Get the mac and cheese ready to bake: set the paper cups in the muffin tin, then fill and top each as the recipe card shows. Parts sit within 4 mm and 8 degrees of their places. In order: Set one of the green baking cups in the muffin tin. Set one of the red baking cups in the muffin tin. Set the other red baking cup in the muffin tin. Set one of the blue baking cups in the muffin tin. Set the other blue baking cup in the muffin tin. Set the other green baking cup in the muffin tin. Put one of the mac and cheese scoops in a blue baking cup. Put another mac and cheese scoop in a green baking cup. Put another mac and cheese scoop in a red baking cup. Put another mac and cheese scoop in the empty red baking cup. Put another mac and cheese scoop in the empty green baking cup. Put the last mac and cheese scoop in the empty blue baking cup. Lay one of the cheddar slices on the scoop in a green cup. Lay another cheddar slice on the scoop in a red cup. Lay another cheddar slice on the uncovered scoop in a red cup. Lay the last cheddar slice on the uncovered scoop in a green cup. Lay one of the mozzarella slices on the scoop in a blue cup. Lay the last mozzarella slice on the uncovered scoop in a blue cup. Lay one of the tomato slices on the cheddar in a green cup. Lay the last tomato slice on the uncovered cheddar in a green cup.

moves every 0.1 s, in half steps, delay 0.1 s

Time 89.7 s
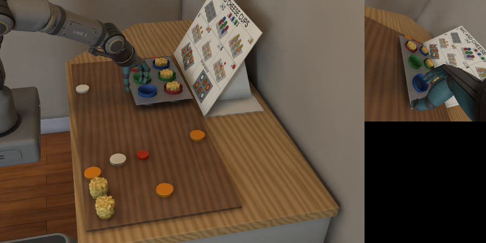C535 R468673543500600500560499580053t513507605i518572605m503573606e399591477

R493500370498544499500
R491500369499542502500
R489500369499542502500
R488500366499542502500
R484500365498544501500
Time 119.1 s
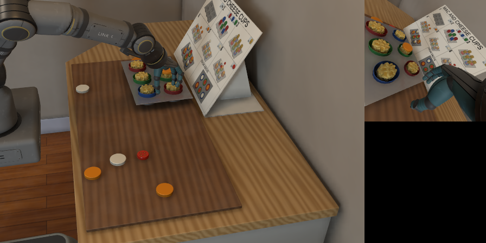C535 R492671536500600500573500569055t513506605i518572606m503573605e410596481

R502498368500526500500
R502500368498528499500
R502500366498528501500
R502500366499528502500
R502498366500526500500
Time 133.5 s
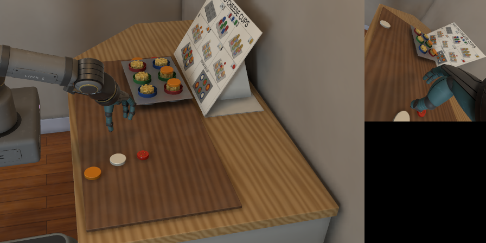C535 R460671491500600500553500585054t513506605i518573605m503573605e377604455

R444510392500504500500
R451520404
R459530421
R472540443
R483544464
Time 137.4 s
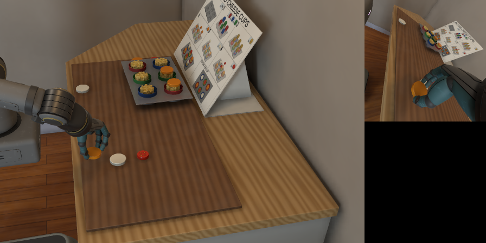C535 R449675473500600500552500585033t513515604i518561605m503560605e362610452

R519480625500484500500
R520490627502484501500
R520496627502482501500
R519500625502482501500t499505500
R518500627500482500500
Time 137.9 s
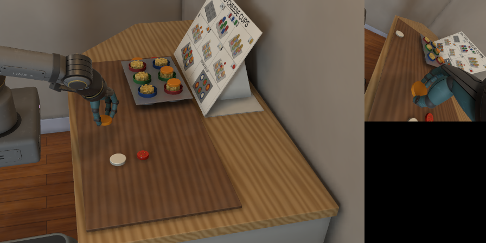C535 R452670497500600499543501590033t513515604i518561605m503560605e372604455

R518500627501482498500
R520500627501480498500
R521500625502480499500
R521500625502480501500
R519500625502482501500
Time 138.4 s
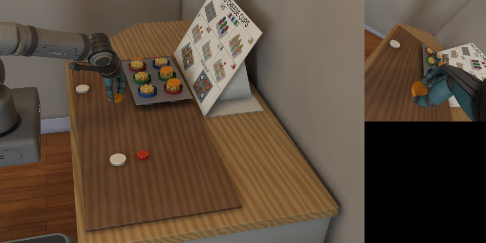C535 R456670528500600499528501596032t512516605i518560605m503560605e390599461

R518500627500482500500
R520500627501482498500
R520500627501484498500
R521500625502484499500
R519500625502486499500
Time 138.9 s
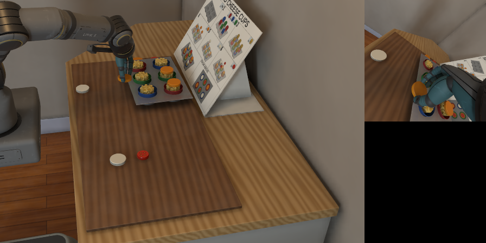C535 R460670553499600499515501599032t512516605i518560605m503560605e410599475

R520500619502488499500
R518500610501490498500
R516502597
R515504585501496498500
R513506568t501504499i500498500
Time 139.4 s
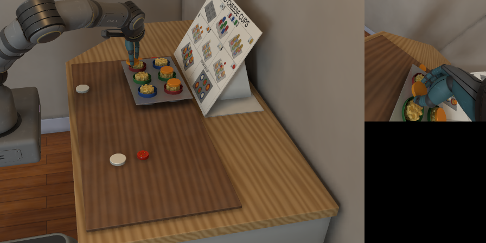C535 R464671582499600499505501600032t512516605i518560605m503560605e423603494

R510506554
R507508537
R504508524
R503506511
hold
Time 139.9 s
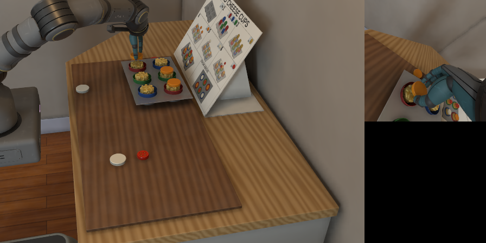C535 R466672593500600500504500600032t513516604i518561605m503560605e427606503

hold
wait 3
R501498498
R499498496
hold
hold
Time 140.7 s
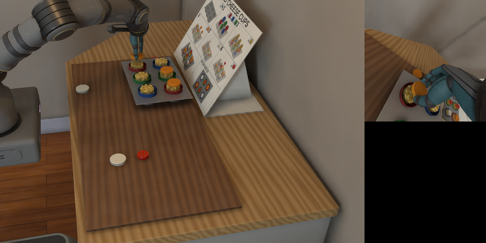C535 R466673594500600500504500600032t513516604i518561605m503560605e427606504

hold
R502510501
R502518501
R502522501
R500520500t500502500
R500516500t500501500i500499500m500499500
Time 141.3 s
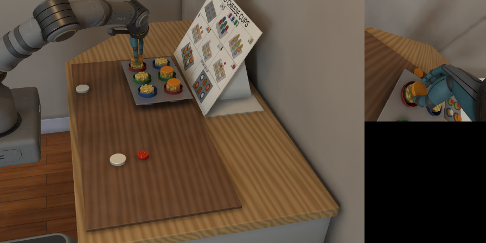C535 R466675594500600500504500600032t513516604i518561605m503560605e428607504

R501510498t500499500i500501500m500501500
R501504498t500499500i500502500m500502500
Rt500498500i500502500m500503500
Rt500497500i500503500m500503500
Rt500495500i500506500m500507500
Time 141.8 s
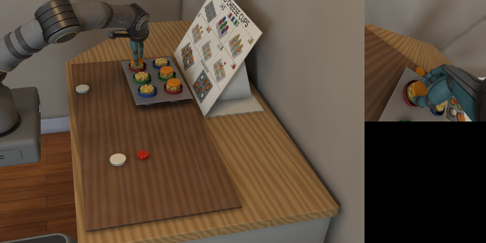C535 R466677594500600500504500600035t512515605i518562605m503561605e428608504

Rt500494500i500507500m500508500
Rt500496500m500506500
hold
hold
hold
R499484502500506500500
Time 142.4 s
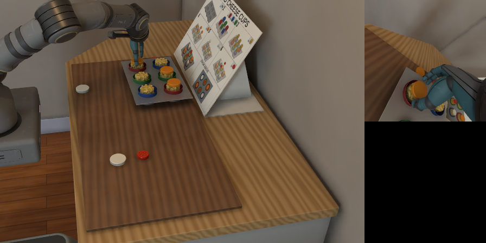C535 R466677594500600500504500600049t512508605i518570605m503570605e428608504

R498468506499512502500
R497466518500522500500
R498474532500530500500t500498500i500502500m500502500
R496486540500536500500t500497500i500503500m500503500
R497490543500540500500
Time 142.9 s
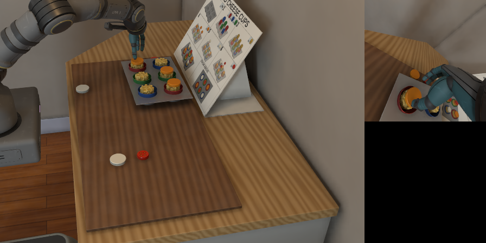C535 R466673597500600500515500599050t512508605i518571605m503570605e425603507

R496494540500540500500
R496496538500540500500
R497500536501540498500
R497502536501540498500
R497506536501538498500
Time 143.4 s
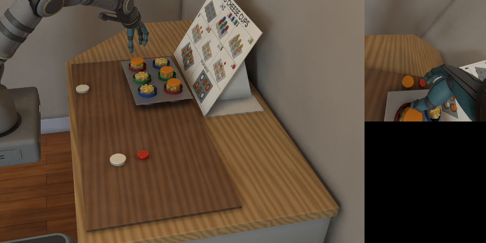C535 R465672607499600499547501588055t512506605i518573605m503573605e418597519

R497510536500538500500
R497520534500540500500
R498528532501540498500
R498536524501534498500
R500536516501526498500
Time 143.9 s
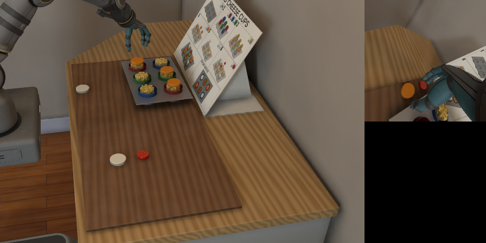C535 R464676615499600500571501570055t512506605i518573605m503573605e410596533

R500532506
R499526502
R501514498500502500500e505504503
hold
hold
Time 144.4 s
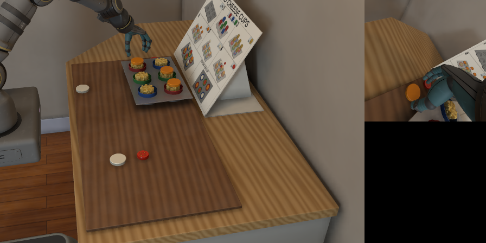C535 R464682617500600500577501564055t512506605i518573605m503573605e408599539

hold
hold
R500516500
R502532501
R500540500
R500534500t500503500i500497500m500497500
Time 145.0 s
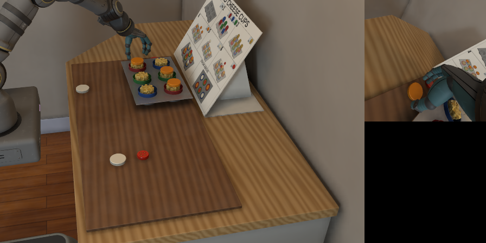C535 R464686617499600500577501564055t512506605i518573605m503573605e409600540

R501522498t500508500i500492500m500492500
Rt500512500i500488500m500488500
Rt500511500i500488500m500488500
R501500498t500510500i500495500m500495500
Rt501500500i500499500m500500499
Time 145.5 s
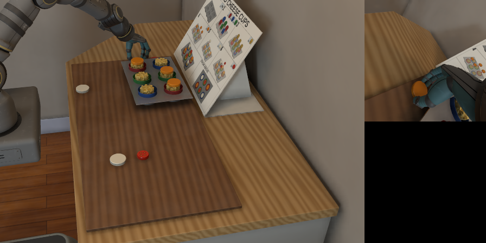C535 R464689617500600500577501564035t512514605i518563606m503562606e409601542

Rt501503499i500497499m500499499
hold
Rt500505499i499495499m500497500
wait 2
R501482498i500496500
R502460494
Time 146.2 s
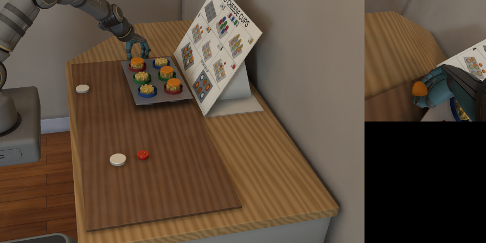C535 R464690617500600500577501564034t512515604i517561605m503561605e409602542

R505430483500498500500
R507414465500494500500
R512416437500492500500
R515432413500490500500
R517458395500490500500
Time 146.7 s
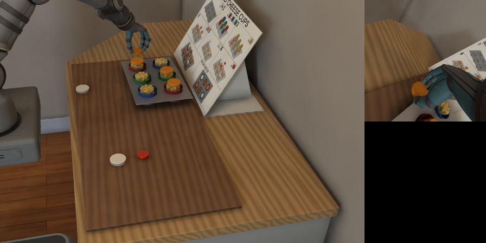C535 R465676612500600500575500566033t512515604i518561606m503560605e408595533

R519478387500490500500
R521492390500490500500
R519498397499492502500
R517500411499494502500
R514502423499494502500
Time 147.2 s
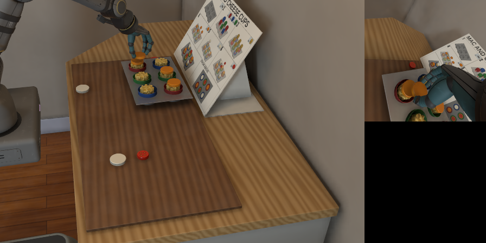C535 R469671589501600500570500571033t512515604i518560606m503560605e406587516

R512504439
R509506449
R505508464
R504508476
hold
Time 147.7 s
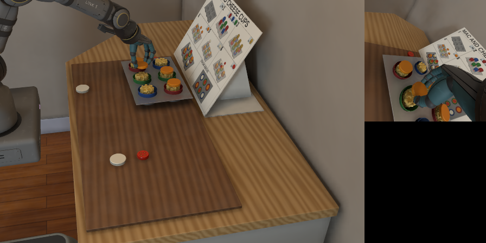C535 R471672575500600500568500573032t512515604i518560606m503560605e405586508

hold
R501500498
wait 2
R502510499
R502520499
R502524501
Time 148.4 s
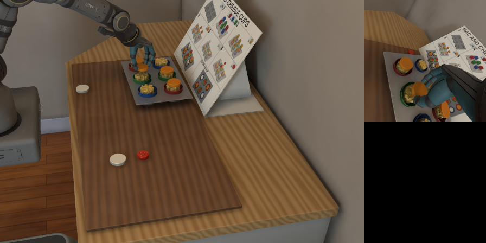C535 R471673574500600500568500573032t512515604i518560606m503560605e406587507

R502520501t500503500i500498500
R501514498t500501500i500499500
R501510498t500499500i500501500m500501500
Rt500499500m500502500
Rt500498500i500502500m500503500
